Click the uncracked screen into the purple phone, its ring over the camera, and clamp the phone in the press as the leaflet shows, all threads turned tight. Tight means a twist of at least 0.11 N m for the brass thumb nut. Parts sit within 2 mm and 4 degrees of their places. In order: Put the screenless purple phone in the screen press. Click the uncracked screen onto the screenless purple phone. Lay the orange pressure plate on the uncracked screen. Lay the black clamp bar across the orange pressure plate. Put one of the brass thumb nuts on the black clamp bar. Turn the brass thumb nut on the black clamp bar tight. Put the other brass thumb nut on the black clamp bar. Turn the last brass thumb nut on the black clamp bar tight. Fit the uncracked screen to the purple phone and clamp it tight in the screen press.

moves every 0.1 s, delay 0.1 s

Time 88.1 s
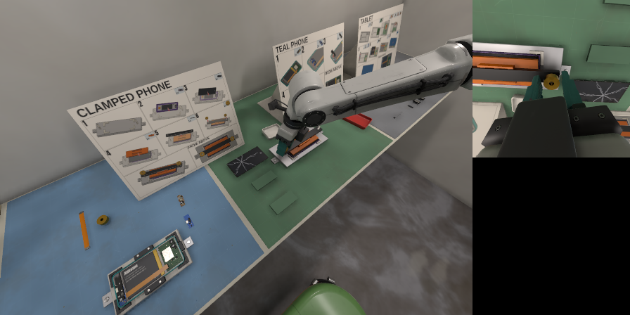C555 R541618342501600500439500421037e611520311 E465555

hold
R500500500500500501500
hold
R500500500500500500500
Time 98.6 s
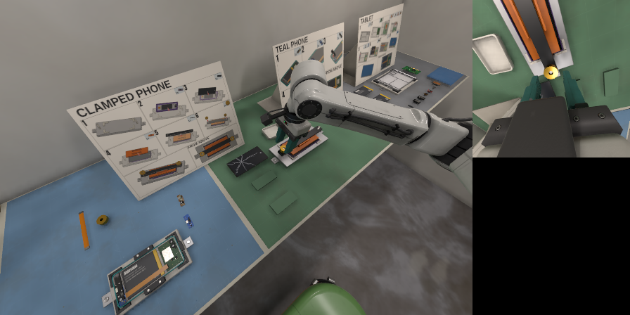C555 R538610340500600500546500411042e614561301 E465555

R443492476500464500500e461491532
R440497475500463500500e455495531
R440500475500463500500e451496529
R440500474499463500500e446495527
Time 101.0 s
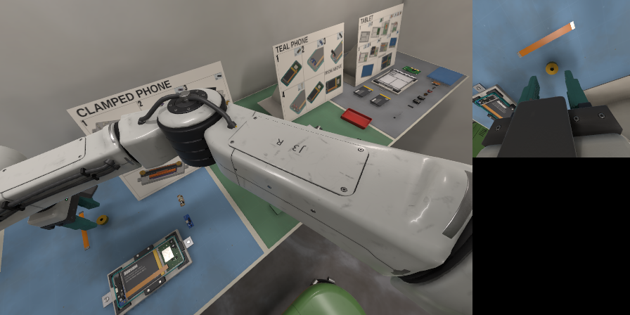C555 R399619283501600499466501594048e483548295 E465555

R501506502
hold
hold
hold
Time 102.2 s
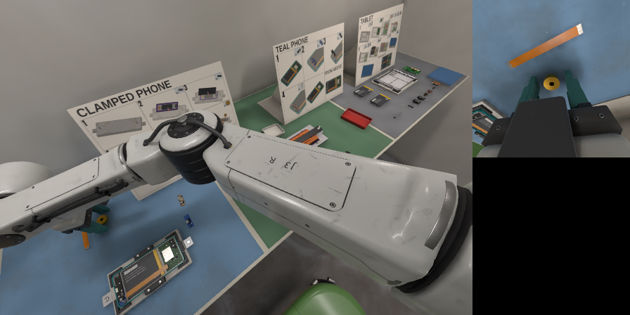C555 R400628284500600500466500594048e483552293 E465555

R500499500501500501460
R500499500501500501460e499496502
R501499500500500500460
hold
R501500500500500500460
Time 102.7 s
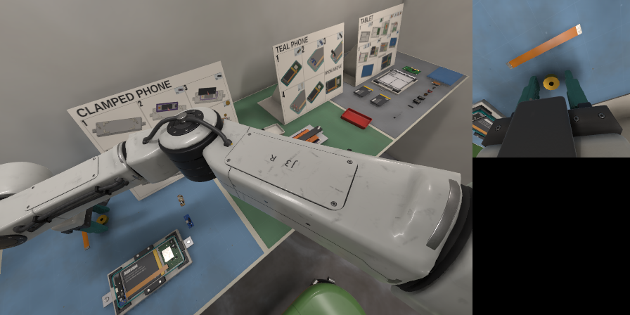C555 R400628284500600500466500594039e483551294 E465555

R500500500500500500465
hold
hold
hold
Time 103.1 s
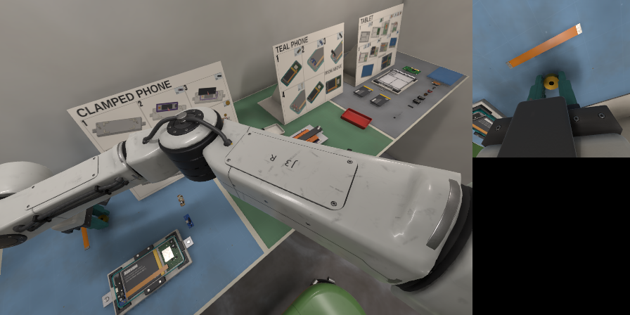C555 R400628284500600500466500594027e483551294 E465555

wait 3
R500489500
R501476500
R504459502500499500500
R510450504500497500500e509474520
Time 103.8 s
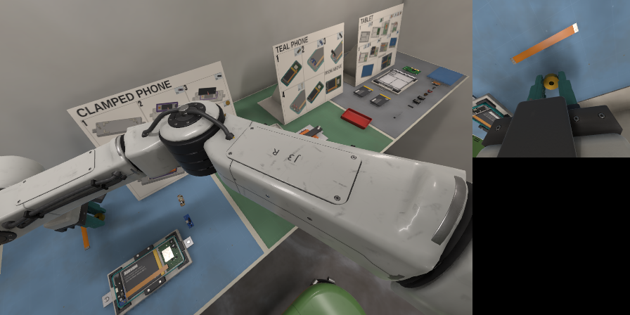C555 R400622284500600500466500594027e484549295 E465555

R526456513500493500500e523477532
R543470521500489500500e538485541
R555485526499487499500e549494543
R558493527499486499500e552495539
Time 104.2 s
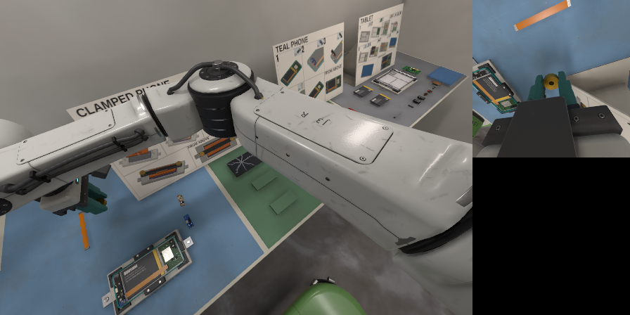C555 R415605291499600501453499588027e499540312 E465555

R559499528500486499500e554498534
R559500528500485499500e558499530
R559501528500485499500e558500525
R559500528500485499500e559497521
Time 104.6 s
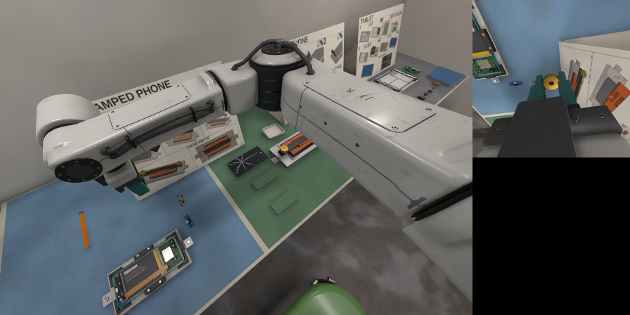C555 R437605301499600500438499578027e517540322 E465555

R558500528500486500500e561496517
R558500528499486500500e560496512
R559501528499485499500e561495508
R558500528500485499500e561494504
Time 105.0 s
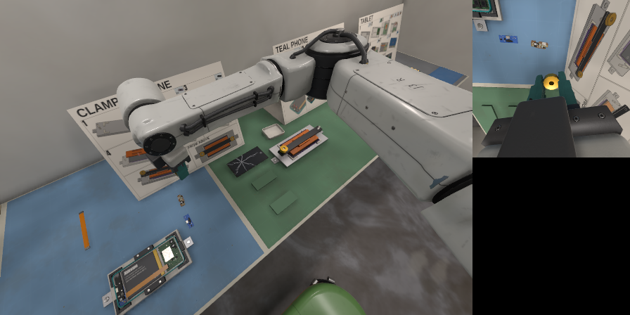C555 R464606314499600500421500562027e549538330 E465555

R558500527500486500500e561493500
R558499527500486500500
R558500528500486499500
R557499528500486499500
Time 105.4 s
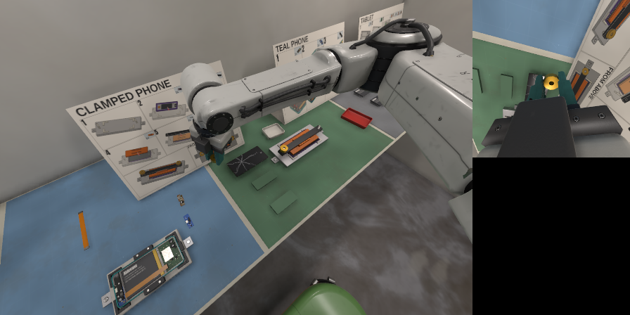C555 R485605324499600500412499547027e568535330 E465555

R557500527500485500500e553489485
R558500527500485500500
R558500527500486500500
R558500527500486499500
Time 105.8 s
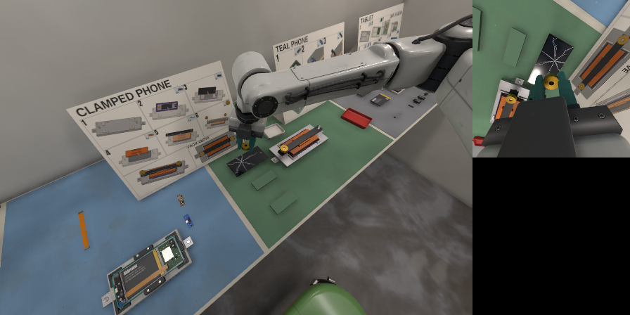C555 R512605337499600499403499525027e596531321 E465555

R558499527501486499500e540491477
R558499528501486500500e536489477
R557499528500485500500e533489477
R557500528500485500500e529493477
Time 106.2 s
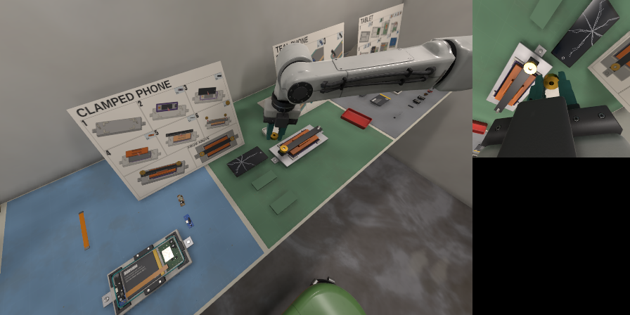C555 R537605348500600500400500504027e612528311 E465555

R557499527500486500500e527494477
R558499527500486500500e523496479
R558499527500485499500
R557500528501485499500
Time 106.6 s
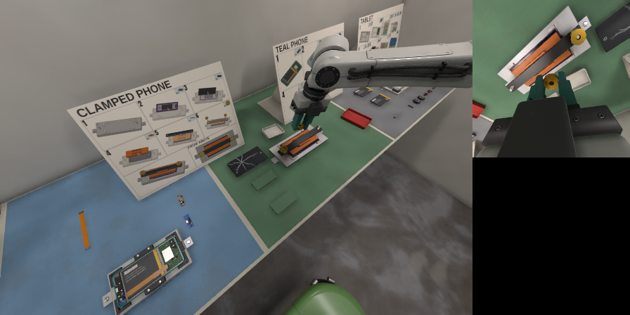C555 R558606358499600499401499486027e620527304 E465555

R555505526501486500500
R550509524500488500500e508503492
R533515516500492500500e502505498
R515517508500496499500
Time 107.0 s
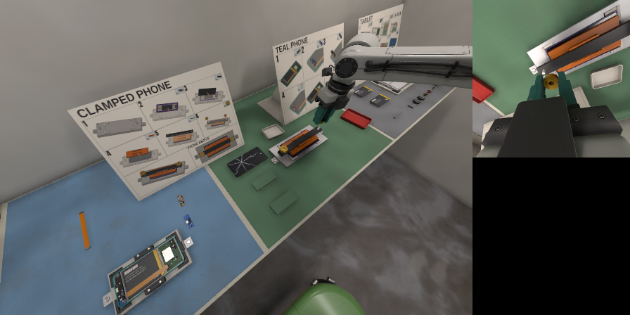C555 R579608369499600499405499468027e625527299 E465555

R504512501
R501504500501499500500
R500500500
hold
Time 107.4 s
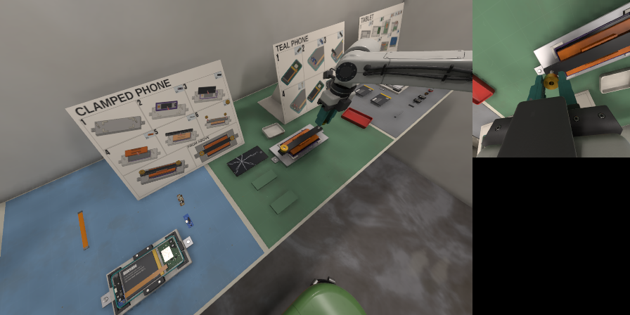C555 R582611369500600500406500465027e625529299 E465555

hold
hold
R500504499
R500508499
R500508500
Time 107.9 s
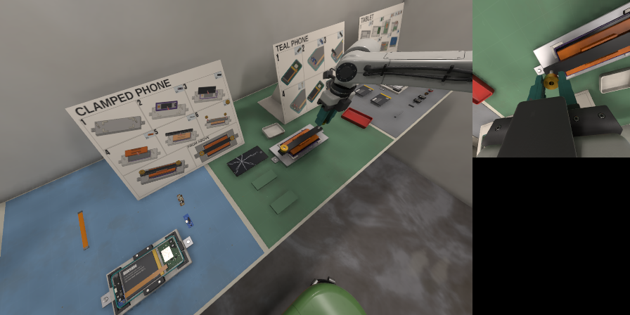C555 R582612369500600500406500465027e625529299 E465555

R500505500
R500505500
R500506500
R500504500
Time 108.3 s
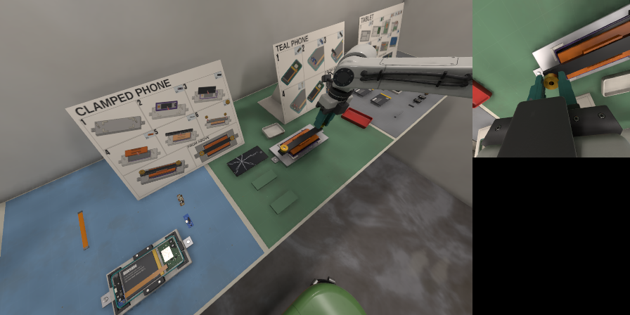C555 R582615369500600500406500465027e624531299 E465555

hold
hold
R500500500500523500500
R500500500500547500500e499503501
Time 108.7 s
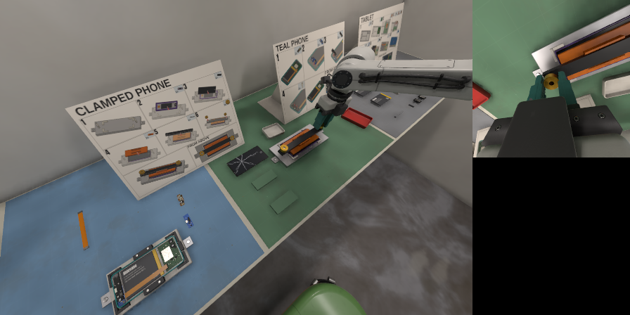C555 R582616369500600500405500468027e624532299 E465555

R500500500500558500500
R500500500500558500500
R500500500500558500500e501506498
R501500500500558500500
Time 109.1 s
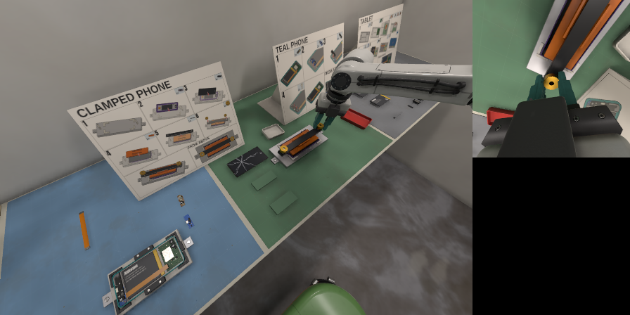C555 R581617369500600500407500538027e624535298 E465555

R501500500500558500500e501505498
R500500500500558500500
R500500500500558500500e500506499
R500500499500558500500
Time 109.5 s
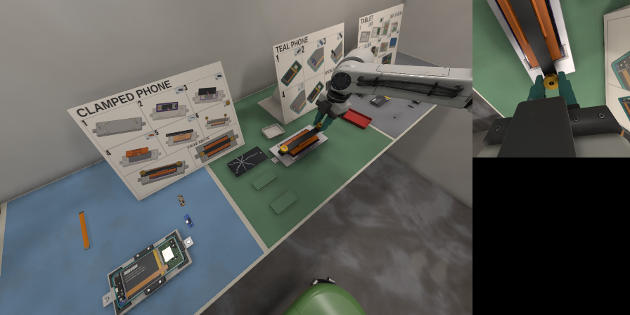C555 R581617369500600500476500597027e625538297 E465555

R501500499500558500500e501505498
R501500499500558501500
R501500499500558500500
R500500499500558500500e500508498
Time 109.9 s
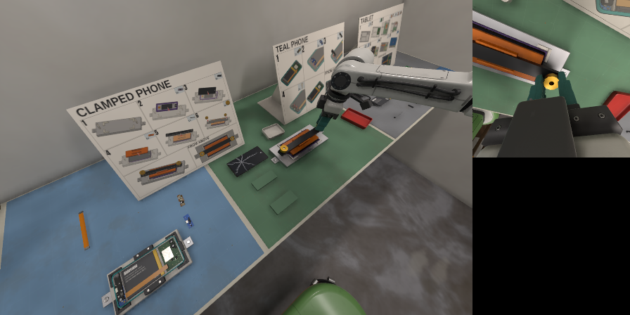C555 R582617369500600501556500583026e625541296 E465555

R499500500500558500500
R500500500500558500500
R500500501500559500500e499510498
R500500501500559500500
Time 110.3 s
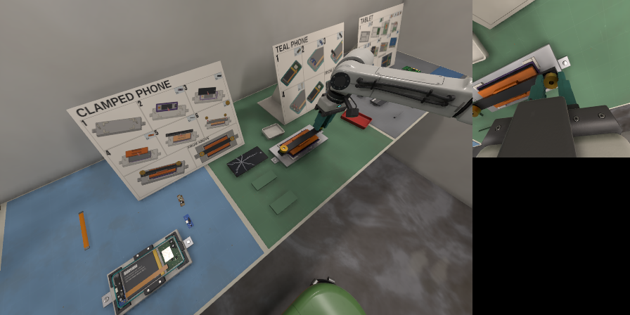C555 R581617369500600500597500524025e625545296 E465555

R500500501500558500500e498510499
R500500501500558500500
R501500501500558500500e498513497
R501500501500558500500e498512497
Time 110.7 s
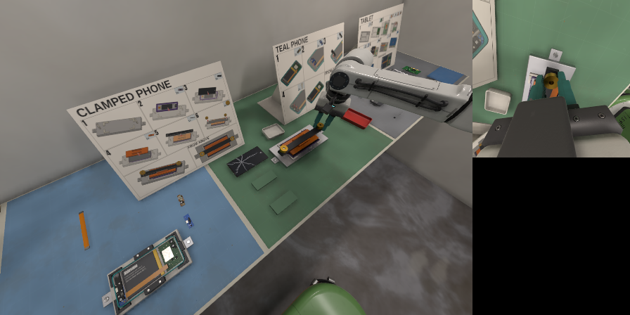C555 R581617369500600500576500435025e624551295 E465555

R501500500500558500500
R501500500500559500500e498512497
R501500500500559500500
R502500500500554500500
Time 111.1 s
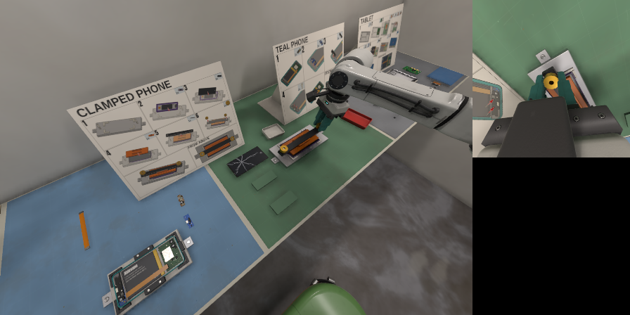C555 R581617369500600500503500400025e622556294 E465555

R502500500500535500500
Re500501499
hold
hold
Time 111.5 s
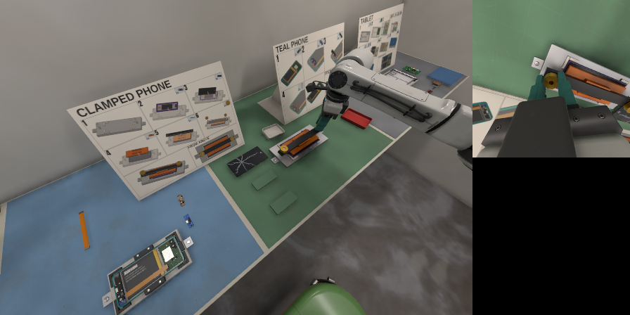C555 R581617370500600500462500407025e622559294 E465555

hold
R501500499500500500512
hold
hold
hold
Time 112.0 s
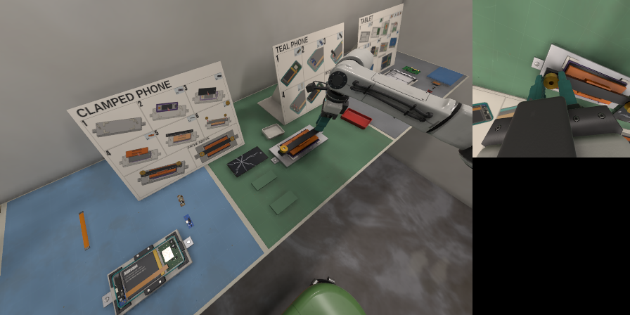C555 R581617369500600500462500408036e622558294 E465555

hold
R500499500
R500499500500487500500
R500500500500464500500
R500500500500447500500e504486503
